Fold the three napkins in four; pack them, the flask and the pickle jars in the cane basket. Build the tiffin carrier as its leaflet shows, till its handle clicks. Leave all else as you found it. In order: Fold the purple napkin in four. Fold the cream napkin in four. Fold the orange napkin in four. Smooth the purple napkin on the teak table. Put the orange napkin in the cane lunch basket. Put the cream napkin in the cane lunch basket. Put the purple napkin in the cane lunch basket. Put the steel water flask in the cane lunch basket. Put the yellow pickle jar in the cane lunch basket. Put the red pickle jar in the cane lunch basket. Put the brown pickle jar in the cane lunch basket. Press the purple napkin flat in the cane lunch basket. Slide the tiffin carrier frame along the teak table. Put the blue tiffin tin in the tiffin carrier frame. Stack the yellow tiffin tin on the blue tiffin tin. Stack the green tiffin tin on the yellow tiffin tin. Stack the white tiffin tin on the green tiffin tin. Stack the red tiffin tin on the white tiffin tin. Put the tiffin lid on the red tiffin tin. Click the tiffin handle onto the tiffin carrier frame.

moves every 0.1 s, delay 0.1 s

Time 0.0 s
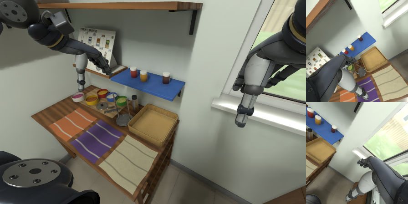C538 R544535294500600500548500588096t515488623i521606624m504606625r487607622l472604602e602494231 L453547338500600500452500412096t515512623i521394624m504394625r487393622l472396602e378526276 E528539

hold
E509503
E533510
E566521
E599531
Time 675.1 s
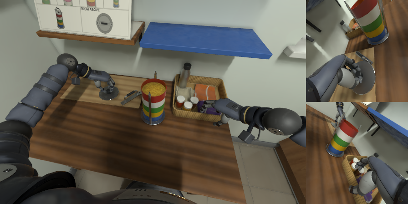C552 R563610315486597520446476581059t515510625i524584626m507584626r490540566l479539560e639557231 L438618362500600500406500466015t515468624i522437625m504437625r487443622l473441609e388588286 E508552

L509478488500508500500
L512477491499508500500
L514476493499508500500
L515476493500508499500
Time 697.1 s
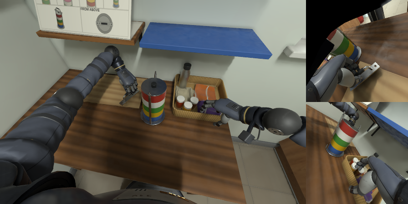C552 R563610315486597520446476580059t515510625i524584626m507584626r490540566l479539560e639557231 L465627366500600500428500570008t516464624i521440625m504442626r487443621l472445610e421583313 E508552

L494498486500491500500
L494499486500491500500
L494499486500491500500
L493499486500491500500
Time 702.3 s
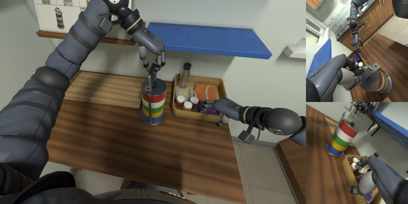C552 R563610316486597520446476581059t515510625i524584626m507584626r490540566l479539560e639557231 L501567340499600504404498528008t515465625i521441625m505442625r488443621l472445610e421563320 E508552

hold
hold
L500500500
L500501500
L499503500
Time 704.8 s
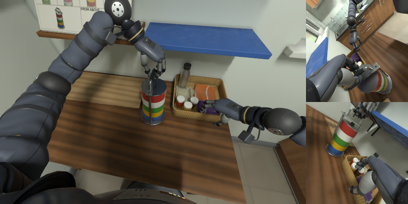C552 R563610316486597520446476580059t515510625i524584626m507584626r490540566l479539560e639557231 L501574341499600504404498528006t515464624i521442625m504443625r488443621l472445610e420567318 E508552

hold
hold
L500500500
L500502500
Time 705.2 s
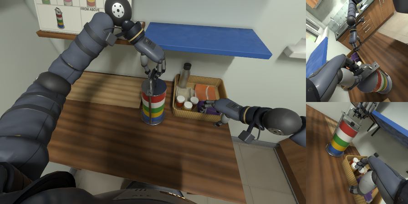C552 R563610315486597520446476581059t515510625i524584626m507584626r490540566l479539560e639557231 L501574341499600504404498528005t515463624i521443625m504443625r488443621l472445610e420567318 E508552

L500504500
L500504500t501490496i499507497l502503499
L500504499m500501500
L500505499t501491497i499508497r500501500
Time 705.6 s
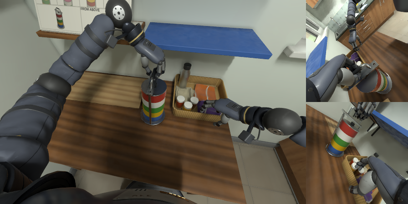C552 R563610315486597520446476581059t515510625i524584626m507584626r490540566l479539560e639557231 L501576341500600504404498528000t515456622i521446624m505448623r488445621l473445609e419568318 E508552

L500505500i499507498
L500505500t502488495i500505498l500501500
L500505500t502487495i500506498m500502500r500501500
L500505500
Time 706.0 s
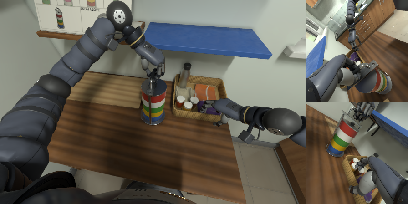C552 R563610316486597520446476581059t515510625i524584626m507584626r490540566l479539560e639557231 L501578341499600504404498528000t515455622i521446624m504448624r488445621l473446609e419569317 E508552

L500504500
L500503500t502488495i499508497m500503499r500501500
L500502500l500501500
L500502500
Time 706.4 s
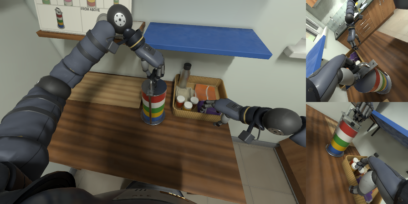C552 R563610315486597520446476581059t515510625i524584626m507584626r490540566l479539560e639557231 L501580341500600504404498528000t515454622i520446624m504448624r488446621l473447609e419570317 E508552

L500503500r500501500
hold
Li500508497l500501500
L500502500r500501500
L500500500
hold
Lr500501500
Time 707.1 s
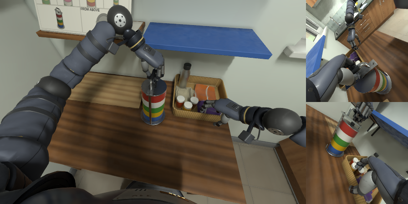C552 R563610316486597520446476581059t515510625i524584626m507584626r490540566l479539560e639557231 L501580341500600504404498528000t515454622i521446624m504448624r488449621l473448609e419570317 E508552

Lt502488495
Ll500501500
Lr500501500
L499500500
hold
L498501500r500501500
L498502501
hold
L499503500r500501500
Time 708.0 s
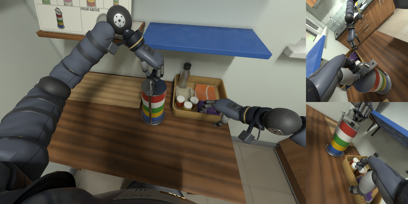C552 R563610316486597520446476580059t515510625i524584626m507584626r490540566l479539560e639557231 L500580341500600504404499529000t515454622i521446624m504448624r488450621l473448609e418571317 E508552

L499504500
hold
L499505501r500501500
L499506501
hold
L498507501r500501500
L498508501
hold
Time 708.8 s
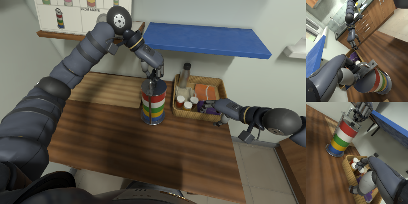C552 R563610316486597520446476580059t515510625i524584626m507584626r490540566l479539560e639557231 L500580341500600504404499528000t515454622i521446624m504448624r488452621l473448609e418571317 E508552

L498509501
hold
L498510501r500499500
hold
L498511501
L498512501r500501500
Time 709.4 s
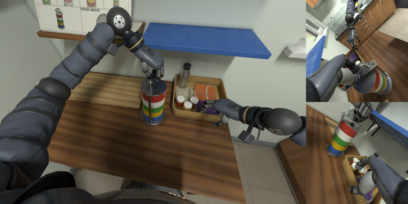C552 R563610316486597520446476580059t515510625i524584626m507584626r490540566l479539560e639557232 L500581341501600504404500528000t514455622i521447624m504448624r488452621l473449609e418571317 E508552

hold
L497513501
L497514501r500499500
hold
L497515501r500499500
Lr500501500
L497516501
hold
L499501502500500500500r500499500
L498501502500500501500
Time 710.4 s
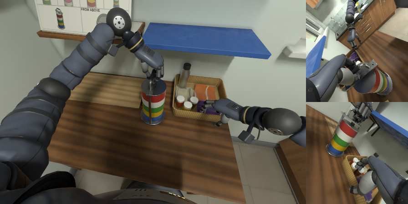C552 R563610316486597520446476580059t515510625i524584626m507584626r490540566l479539560e639557232 L500580341501600504404500528000t514454622i521447624m504448624r488452621l473449609e418571317 E508552

hold
Lr500501500
hold
hold
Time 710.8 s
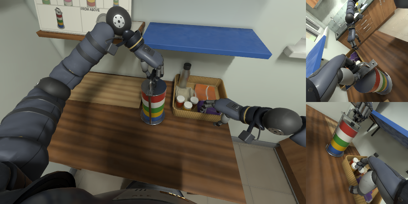C552 R563610316486597520446476580059t515510625i524584626m507584626r490540566l479539560e639557231 L500580341501600504404500528000t515454622i521446624m504448624r488453621l473448609e418571317 E508552

hold
L499500500500500501500r500499500
L499499500
L499497500
L500495500r500501500
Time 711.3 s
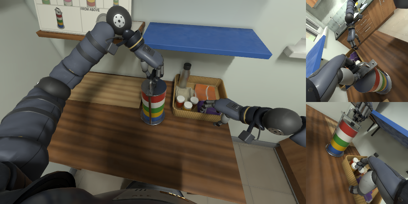C552 R563610315486597520446476581059t515510625i524584626m507584626r490540566l479539560e639557231 L500580341500600504404499528000t515454622i521446624m504448624r488452621l473448610e418571317 E508552

L500494500500500500500
L500494500
L500494500r500499500
L500495500
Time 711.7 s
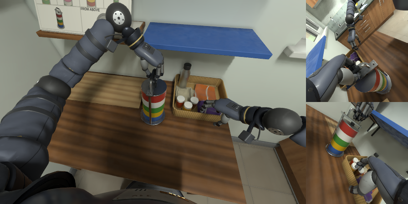C552 R563610315486597520446476581059t515510625i524584626m507584626r490540566l479539560e639557231 L500578341500600504404499529000t515454622i521446624m504448624r488453621l473446610e419570317 E508552

L500495500
L501495500t502487494r500501500
L501495500m500503499
L500494500
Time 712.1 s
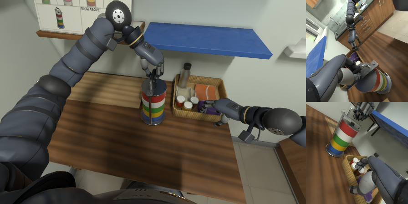C552 R563610315486597520446476581059t515510625i524584626m507584626r490540566l479539560e639557231 L500577341500600504404499529000t515455622i521446624m504449624r487451621l473446610e419569317 E508552

L500494499r500500499
L500499499500500500500
Lr501502499
L500499499
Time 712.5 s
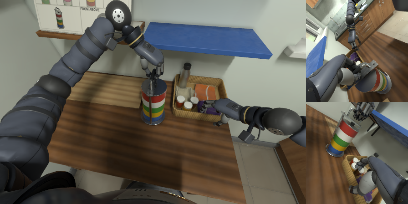C552 R563610315486597520446476581059t515510625i524584626m507584626r490540566l479539560e639557231 L500577341500600503404499529000t515455622i521446624m504449624r487451621l473446610e419569317 E508552

hold
Lr500502499
hold
Lt502488495i500507498
L500500499501499500500t501495498i500503499m500501499r500501500l500501500
L501501499t500501500i500499500m500499500r500499500l500499500
Lt500502500i499498500m500498500r500498500l500498500
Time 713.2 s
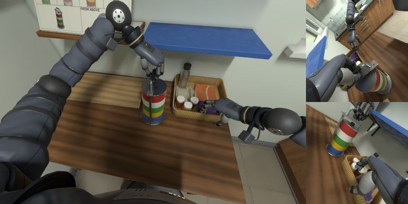C552 R563610315486597520446476581059t515510625i524584626m507584626r490540566l479539560e639557231 L500578341500600504404499529000t515456623i521446625m504449624r487451621l473446610e419569317 E508552

L501501500t500499500i499500500m500499500r500499500l500499500
L501501500t500501500i500499500m500499500r500498500l500498500
Lt500501500i500498500m500498500r501497500l500498500
L500499500t500514500i500488500m500486500r500484501l499485500
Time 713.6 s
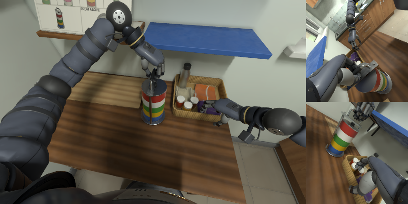C552 R563610315486597520446476581059t515510625i524584626m507584626r490540566l479539560e639557231 L501578341500600504404499528000t515458623i521445625m504448624r488450621l473444610e419570317 E508552

L500498500t500514501i500490501m500490501r500486501l500490500
L500497500t500513501i500490501m500489501r500487500l501492499
L500496499t500515501i500486500m500486501r500486499l501490499
L500496499t500515501i500486500m500484501r500485500l500487500
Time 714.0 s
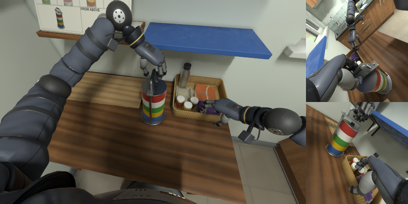C552 R563610315486597520446476581059t515510625i524584626m507584626r490540566l479539560e639557231 L501577341500600504404499528022t515472624i521433625m504436625r488434622l473433610e419569318 E508552

L500498500i500490500l499486499
Lm500494500r500494500
hold
Ll500499500
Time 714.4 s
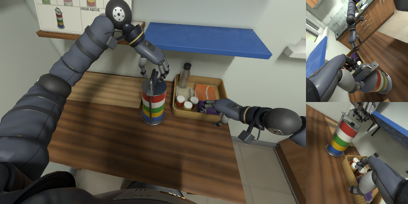C552 R563610316486597520446476581059t515510625i524584626m507584626r490540566l479539560e639557231 L501576341500600504404498528049t515485625i521421625m504421626r488421622l472418609e419569318 E508552

Rt500498500i500502500m500502500 Li500499500r500499500
R502499498 L500494500499501500500t500502500i500498500m500498500r500498500l500498500
R505498496t500497500i500503500m500503500 L500486500l500499500
R507498495499501499500 L500480500t500504500i500496500m500496500r500496500l500497500
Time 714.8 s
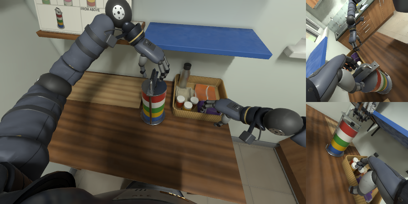C552 R564610315486597520446476580063t515508625i524586626m507586626r490540566l479539560e640556229 L501573341500600503404499529052t515487625i521420625m504419625r488419622l472417609e420567318 E508552

R507498494t500497500i500503500m500503500 L499478499t500502500i500498500m500498500r500498500
R508497494499501499500 L495481497499498500500t500506500i500494500m500495500r500495500l501497501
R508497493t500496500i500504500m500504500 L489485495499496500500t500502500i500498500m500498500r500498500l500498500
R509497493499500499500 L481490492499493500500t501508500i500492500m500492500r500492500l500496499
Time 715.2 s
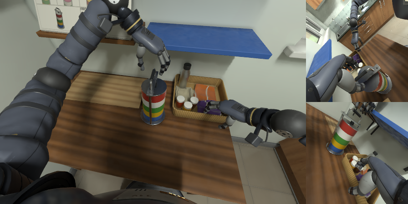C552 R567609312488597519447478582069t515505625i524589626m507589626r490540566l479539560e640554225 L498565340500600503404499526061t514491625i521415626m504415625r488415622l473412610e420563319 E508552

R509497492498500499500t500496500i500504500m500504500 L476493488498491500500t501503500i500498500m500497500r500497500
R510497492498501499500 L473496486498489500500t500509500i500491500m500491500r500491500l499490496
R510497492t500496500i500504500m500504500 L472498487498489499500t500503500i500497500m500497500r500497500l499493498
R510497491499501499500 L471502488499488500500t500509500i500491500m500491500r500491500l499490496
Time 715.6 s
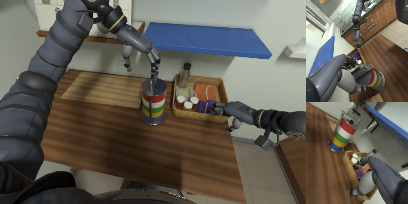C552 R572608309489598517447480582077t515501625i524593626m507593626r490540566l479539560e640551220 L487563334500600500401500511076t515498625i521408626m504408626r488407622l473409609e408564314 E508552

R511497491t500496500i500504500m500504500 L471506488499487500500t500504500i500497500m500497500r500497500l499494498
R511497492498501499500 L471509488500487500500t500509500i500492500m500491500r500492500l499492496
R512497492498501499500t500497500i500503500m499503500 L470510488500487500500t500504500i500497500m500496500r500496500l499494497
R513498493499502499500 L469510488499487500500t500508499i500493499m500491500r500491500l499492496
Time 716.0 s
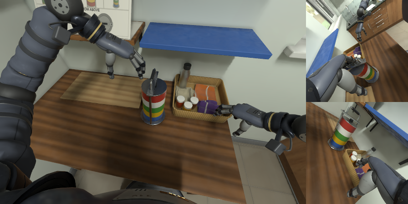C552 R577606305491599515448483584086t515497625i524597626m507597626r490540566l479539560e639547214 L475567329500600500400500491092t515507625i521400626m504400626r488400622l472401605e393566303 E508552

R513499493499502499500t500498500i500502500m500503500 L469510488499487500500t500503499i500497499m500497499r500496500l500497499
R513499493499502499500 L470510488500486501500t500507497i500492497m500492498r500492498l500494496
R514499493499502499500t500497500i500502500m500503500 L470509488500486501500t500502500i500498500m500498500r500499500l500499500
R513499493499502500500 L470509488500487500500t500508496i500492496m500492497r500493497l500493495
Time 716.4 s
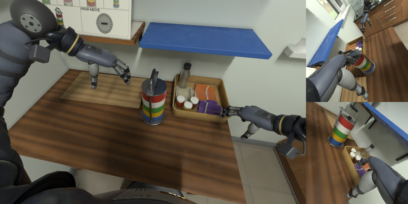C552 R583606302493599514450484585091t514494625i524600626m506600626r490540566l479539560e638544208 L461571324500600500404500471096t515513622i521393624m504393624r487392621l472395602e379565287 E508552

R513499494499502500500t501497500i500502500m500502500 L470509488500487500500t500503499i500499500m500499500r500499500l500499499
R513499494498502499500 L471509488500487500500t500509495i500492495m500492495r500492495l500492495
R512499494t500498499i499502499m500502499 L472509489500488500500t500502499i500497498m500501500r500501500l500501501
R512500494499501499500t500499500m500502500 L474510490499488500500t500506497i500492495m500493496r500493495l500493495
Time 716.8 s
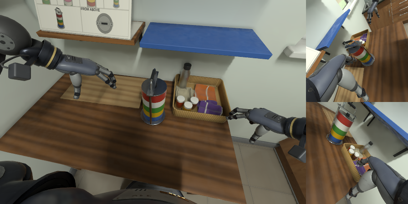C552 R588605299494599512452486587096t515491624i524602626m506602626r490540566l479539560e636541203 L449575319500600500412500453096t515520620i521389621m504388622r487387618l472390598e367553264 E508552

R512500494499502500500t500498500i500502499m500503500 L476511490500488500500t500503498i500498499m500500501r500499500l500502501e492447445
R512499494499502500500 L478513491500489500500i500493495m500492495r500492495l500494495e499453452
R511499495499501499500t500498499i501506498m500502500 L479513492500489500500t500505497i500497498m500497498r500498499l500499499
R510500495499501499500 L481513492500489500500t502507495i500491493m500490492r500491493l499490492
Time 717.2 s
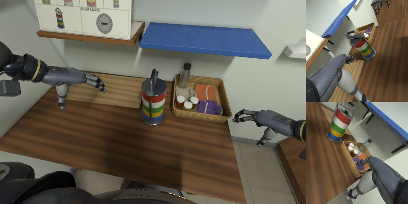C552 R593605297495599511454488588096t515489623i524600626m506605626r490540566l479539560e635538200 L439581315500600500421500438096t515523618i521383617m503383619r487382615l472387595e365533243 E508552

R509500496499502500500 L483513493500490500500t501508495i500496498m501497498r500498498l500498499
R509499496t500499500m500501500 L484512493500491500500t498506495i500493494m501492494r500492493l499492492
R508499496499501499500t500499500i500504499 L486510494500492500500t499508492i500492493m500491493r500491492l498492491
L491506496500495500500r500491493
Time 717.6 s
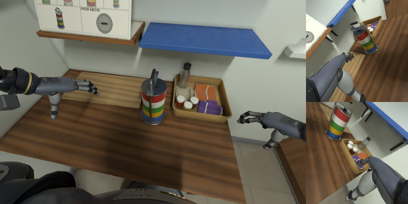C552 R597605295495599510456489589096t515488623i524603625m506606626r490540566l479539560e633537197 L432586312501600500431500428096t515532611i521375611m504374613r487375609l471379588e368524232 E508552

R502500499
hold
L500500501
hold
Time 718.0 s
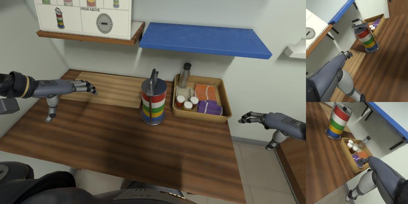C552 R598605294496599509456490589096t515488623i524606624m506606626r490540566l479539560e633536196 L431586311501600500432500427096t515537606i521371607m504369608r487370605l469375583e368524231 E508552

hold
hold
hold
hold
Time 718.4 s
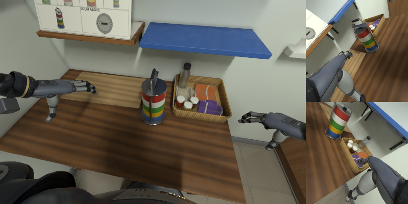C552 R598605294496599509456490589096t515488623i524606624m506606626r490540566l479539560e633537196 L431586312500600500432500427096t515537606i521371607m504369608r487370605l469375583e368524231 E508552

hold
hold
hold
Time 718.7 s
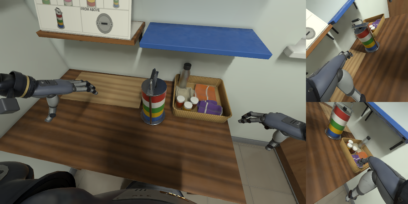C552 R598605294496599509456490589096t515488623i524606624m506606626r490540566l479539560e633537196 L431586312500600500432500427096t515537606i521371607m504369608r487370605l469375583e368524231 E508552

hold
hold
hold
hold
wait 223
done
